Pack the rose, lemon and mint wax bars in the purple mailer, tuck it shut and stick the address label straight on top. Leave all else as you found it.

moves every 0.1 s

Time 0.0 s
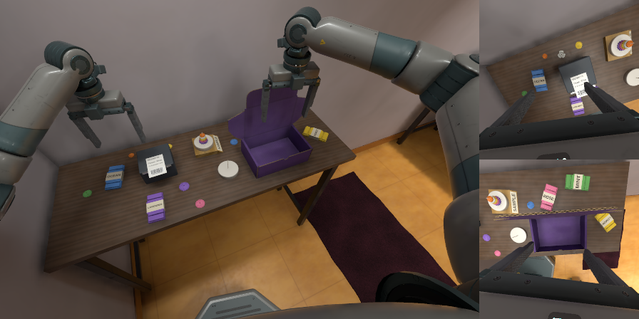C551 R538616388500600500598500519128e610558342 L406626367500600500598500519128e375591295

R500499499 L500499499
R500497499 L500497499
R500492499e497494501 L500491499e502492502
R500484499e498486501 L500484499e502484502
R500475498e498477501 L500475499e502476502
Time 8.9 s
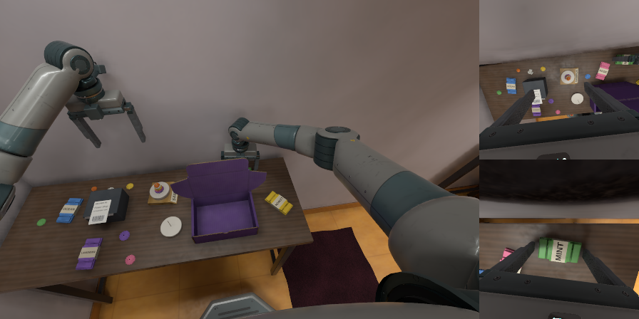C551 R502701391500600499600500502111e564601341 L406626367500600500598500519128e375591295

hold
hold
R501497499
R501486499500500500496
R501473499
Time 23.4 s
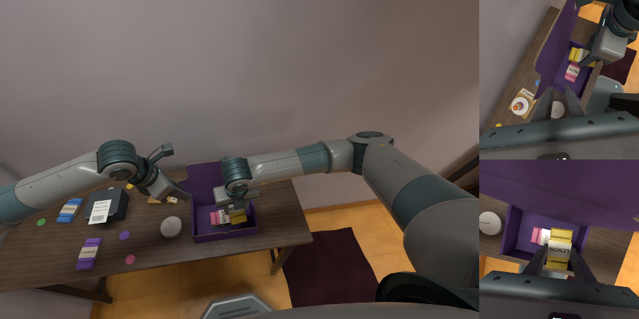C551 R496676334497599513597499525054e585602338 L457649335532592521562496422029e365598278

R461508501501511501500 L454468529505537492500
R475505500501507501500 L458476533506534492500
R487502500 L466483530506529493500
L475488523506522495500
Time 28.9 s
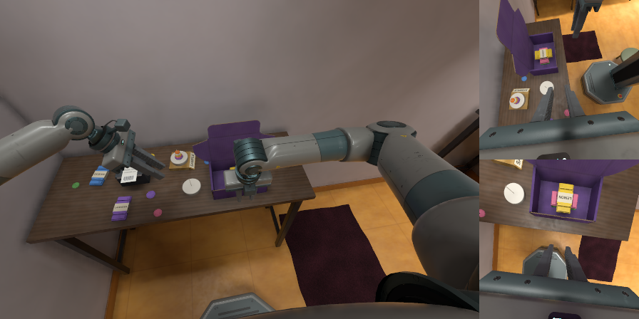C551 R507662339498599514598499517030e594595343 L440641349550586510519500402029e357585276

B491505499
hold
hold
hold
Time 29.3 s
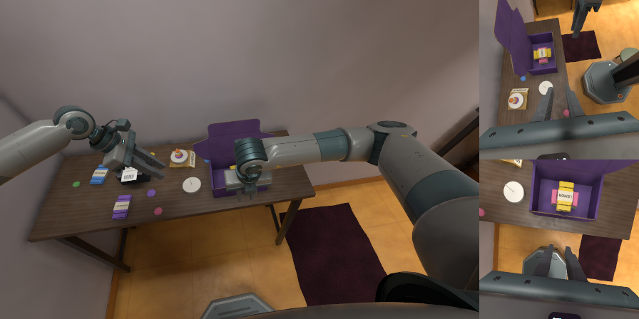C551 R507663338498599513599500517030e593595338 L440641348549587509519500402029e356585273

hold
R499497495501500500500
R500498497
hold
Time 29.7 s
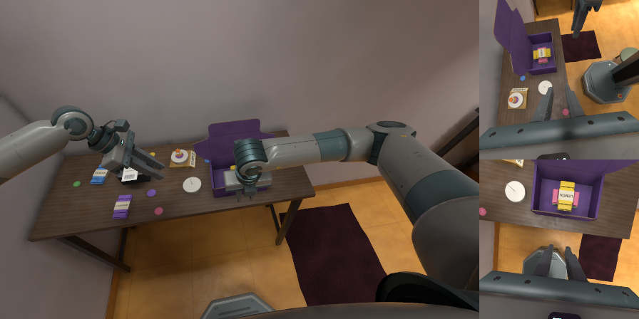C551 R507662338498599514598500517030e593595340 L440640348549586510519500402029e356585274

hold
hold
hold
hold
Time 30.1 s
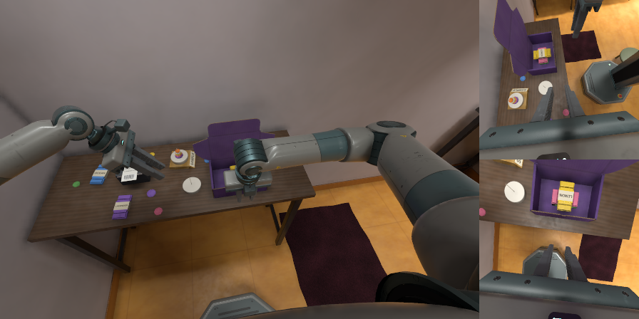C551 R507662338498599514599500517030e593595339 L440641348549586510519500402029e356585273

hold
R506496511499508501500 L504502513
R513492524498517502500 L507506529
R527484539497529503500 L512510551
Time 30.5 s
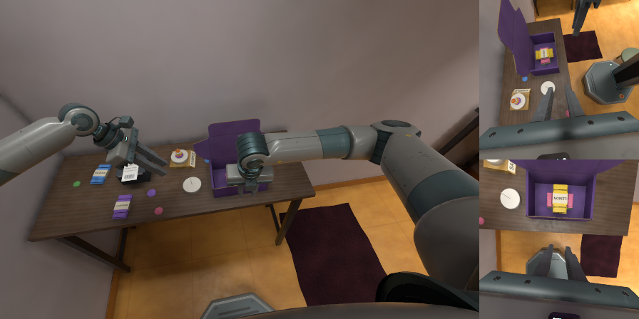C551 R510660343498599513600501505030e595594340 L441642354550586510519500402029e358586277

R540478546496537504500 L514513566
R549473550496543505500 L517515575
R552471550496546504500 L518516575
R546470554496546503500 L517515565
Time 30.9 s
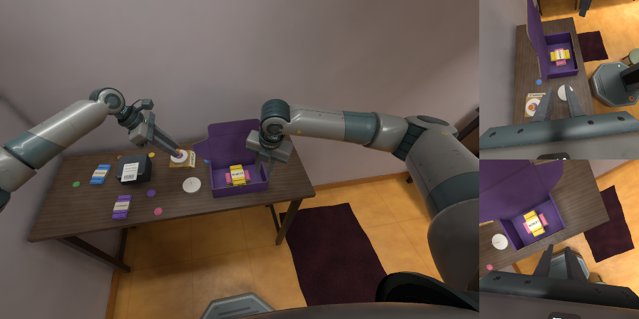C551 R525652360499600508589505455030e607588336 L446647379550586509519499402029e373589294

R537471560496546503500 L515515550e546500539
R524474567496546502500 L512518531
R514478571496546501500 L511519515
R505481573497546500500 L507515504
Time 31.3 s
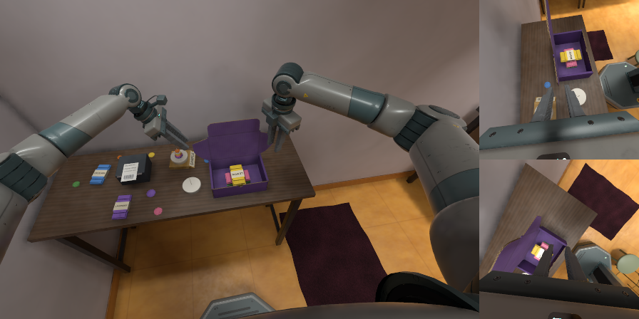C551 R533643384499600502551502414030e608583338 L450654390549586509519499402029e385590304

R500485572497543500500 L503507500
R496491561499530500500
R495498547500516500500
R497509527
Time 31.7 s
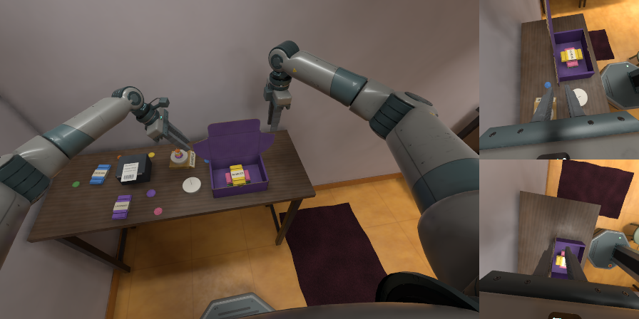C551 R532641405499600499519499402030e595579344 L451655390549587510519500402029e387591304

R498517512
R499515502
R499508499
L501499499
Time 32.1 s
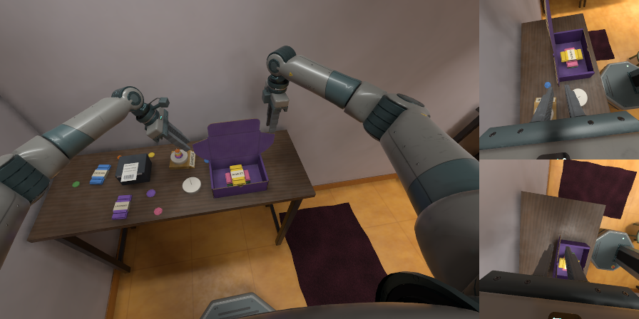C551 R532645407499600500519500402030e592580345 L451655390549587510519500402029e386591304

hold
hold
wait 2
R500499498 L499498498
R499499498
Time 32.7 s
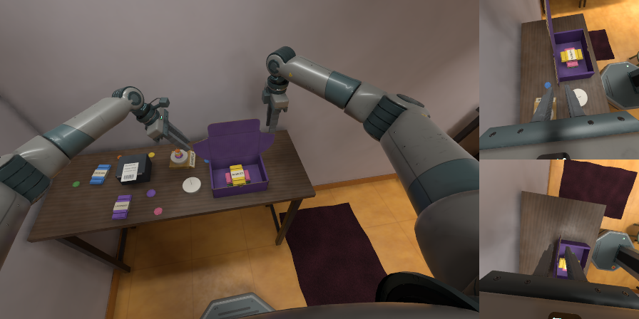C551 R532645407499600500519500402030e592581345 L451655390549587510519500402029e386591304

L498498498
hold
hold
hold
R500510499500500499500 L506509500
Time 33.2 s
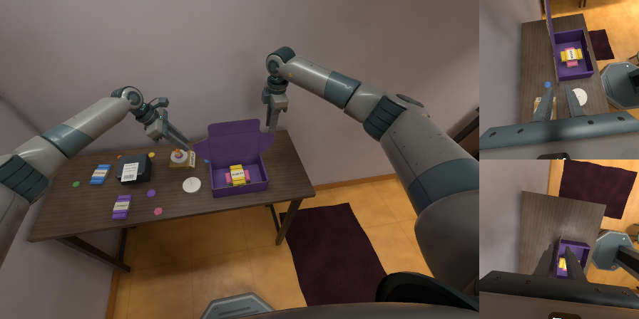C551 R532645406499600500519500402030e592581345 L450655390549587510519500402029e386591304

R500521499 L512519501
R500530499 L517527502
R501531499 L516527503
R501526499 L514523501
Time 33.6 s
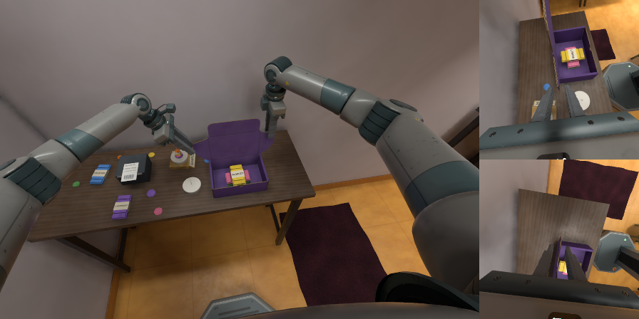C551 R531654407500600500519500402030e590584344 L455663391549586509519500402029e391595305

R501519498 L509516500500499501500
R500509499 L505508499
R500503498500500500470 L502503499500500500471
L500500498500500500500
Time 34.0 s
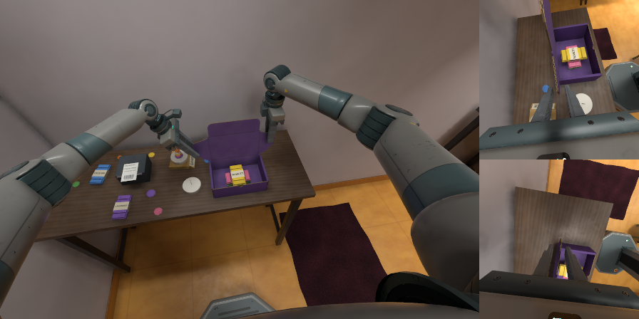C551 R532659407500600500519500402030e589587343 L457667392549587510520500402025e394597306

L500499499
hold
R500499498500501500500 L500499499500499500500
R500499497500505500500 L501499496500495500500
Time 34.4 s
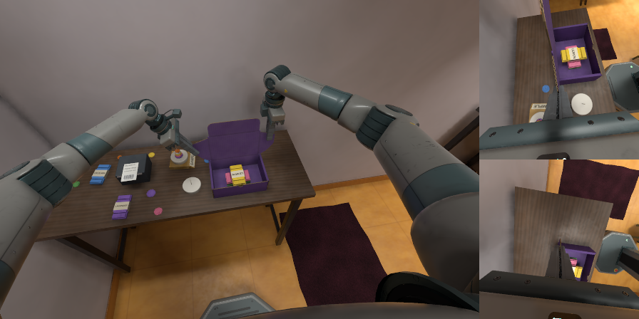C551 R532659407500600500519500402002e589587343 L457667392549587510520500402002e394597306

R500499495500511500500 L502499494500489500500
R500499492500517500500 L502499491500483500500
R500499490501522500500 L503499489500478500500e482504485
R499499488500527500500 L505499487500473500500
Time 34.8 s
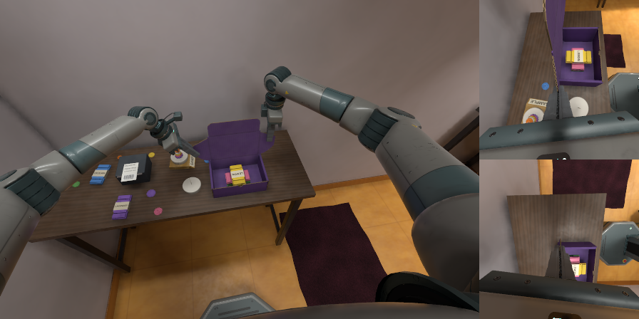C551 R532660404500600500498500400002e591588342 L458667389546587520541500409002e388599301

R498499487500532500500 L508499486500468500500
R496499486500537500500 L511500485500463500500e497526481
R494499485500541500500 L514500485499460500500e514545478
R492499484500546500500 L518500485499455500500e538565476
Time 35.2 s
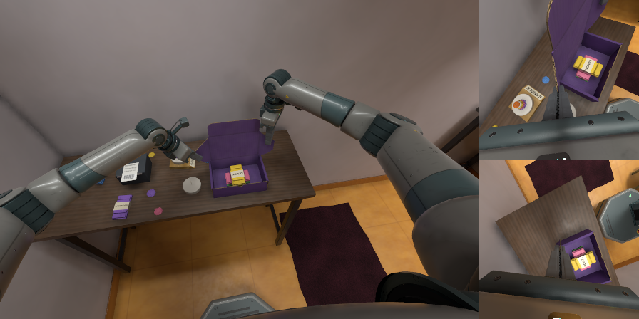C551 R531660400500600500455500411002e593591341 L462667385532587539576501435002e385606294

R489499484500551500500 L521500487499450500500e557567481
R485500483503555502500e494520492 L524502489502445500500e567560487
R483502482506557503500e498525488 L526504490506443499500
R484505480512552506500 L525508490513448499500
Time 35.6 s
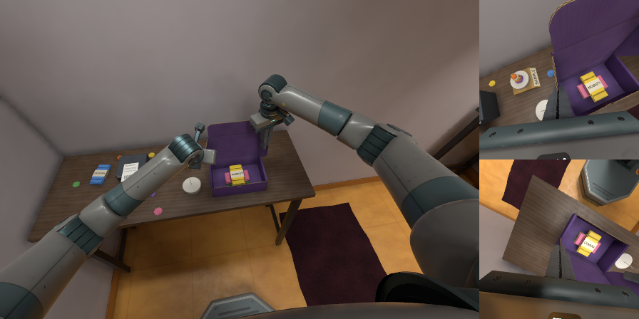C551 R526660394500600505410502457002e592597338 L469668381501584554600501496002e405627288

R487509479518543509500 L522512489520457498500
R493512479523529510500 L515514488524471500500
R498514480525515509500 L508516488525485501500
R500514483524505507500 L502515490523495504500
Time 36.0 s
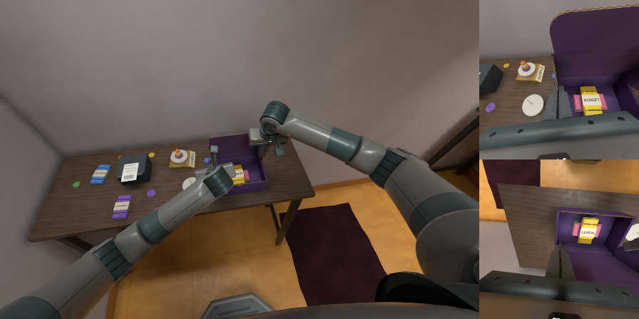C551 R524664388494595532401498489002e601608329 L475672378481565573596496528002e421640279

R501513485522501505500 L499514492521499505500
R501512488518500504500 L499512493518499504500e499511480
R501511490516500503518 L500511495515499504500
R500508493511500502500 L500507497510499503500
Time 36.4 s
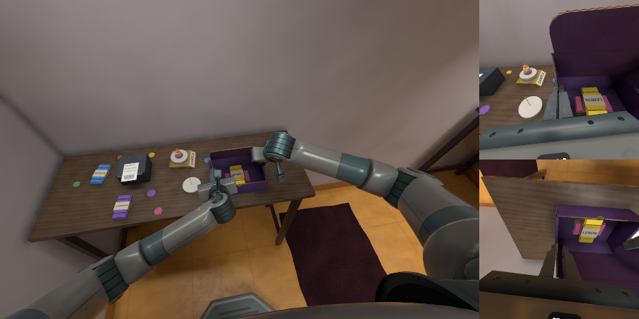C551 R524669384491585552401496489020e609615319 L475677377478547586596494527002e420645270

L500504498
hold
R500499499 L499500499
R501492494
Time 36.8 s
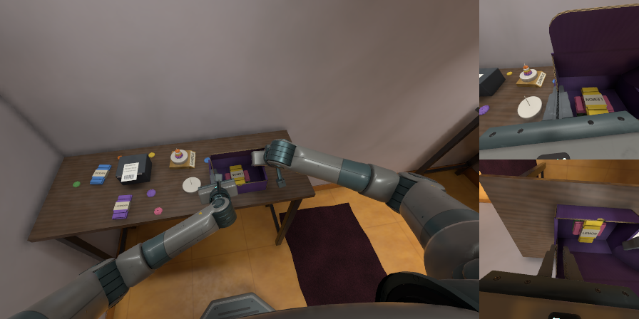C551 R524669384490583555401495489020e610617316 L475677376478544587596494527002e421646269

R502480486
R503467476497504504500
R502457467493509510500
R498451464487517517500
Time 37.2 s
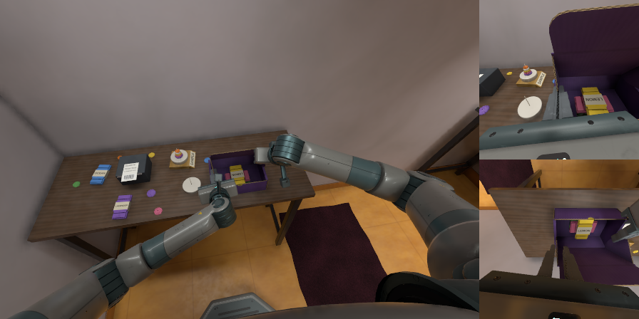C551 R525658376487585552401488495020e613615316 L475677376478544587596494527002e421646269

R493448464482524522520e500495505
R485446472478529524500
R478444482476531524536e477493523
R470447497474532522500e470484533
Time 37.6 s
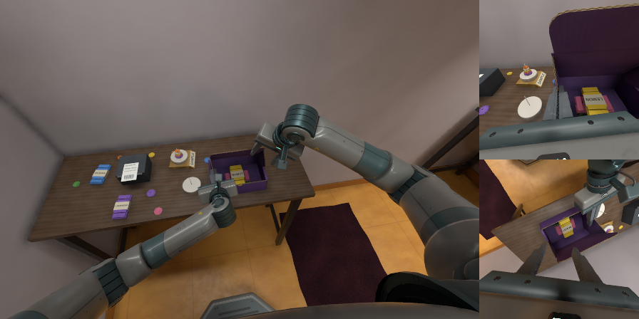C551 R521640367477591535413465534067e611613319 L475677377478544587596494527002e420646269

R465452512473532520521e468473540
R462464526472532517500e462473539
R461477536471532515500e455483533
R463495541471533513500e450494525
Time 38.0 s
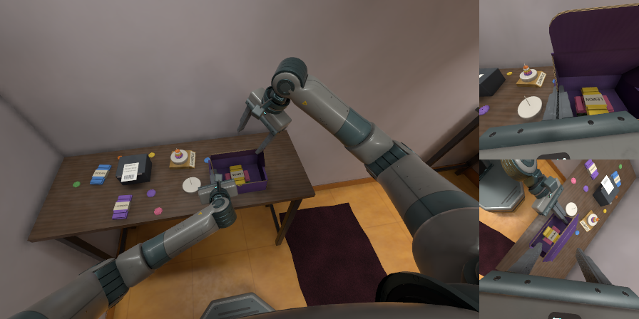C551 R508629376468594513442470575087e598605332 L475677376478544587596494527002e421646268

R465511542470533512500
R472524538472531509500
R479531530475527506500
R489528512483519503500
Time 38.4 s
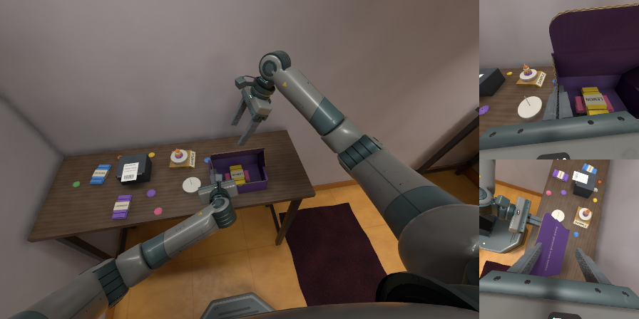C551 R498636388460591493475496597087e582606337 L475677376478544587596494527002e421646268

R498521491491510502500
R504519476496504500500
R506521471495501499500
R505527475492500498500
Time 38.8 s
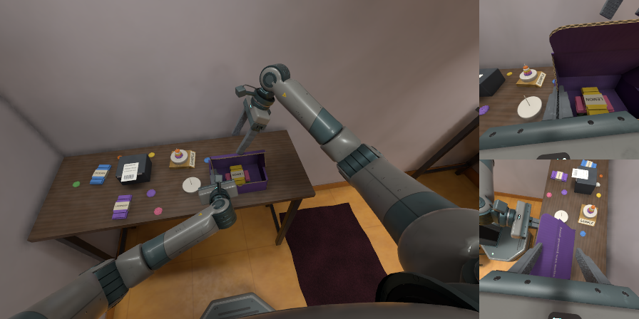C551 R499643382459591489481503598086e582611333 L475677376478543587596494527002e421646268

R504533480490499498500
R502537488490499498500
R501539494489499498500
R500538501488500497500
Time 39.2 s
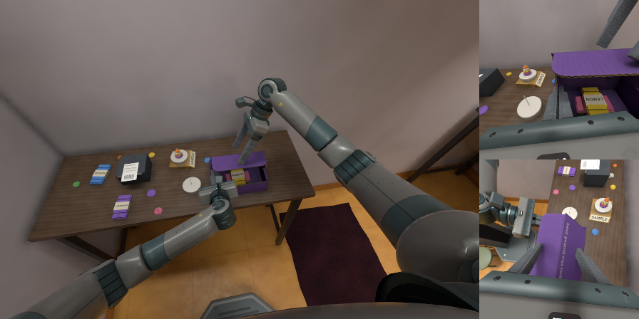C551 R500655379461589477481517597087e581614332 L475677376479543588596494526002e421646268

R499537507487500497500
R498533511486499496500
R498528513485499496500
R498518510489500497500
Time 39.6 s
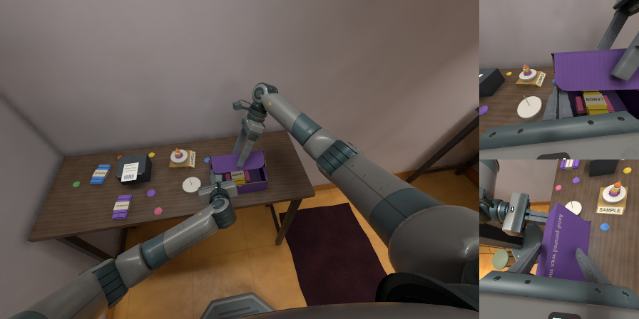C551 R499665383465584460481536592088e569610336 L475677376478544587596494527002e420646268

hold
R500505500
hold
hold
hold
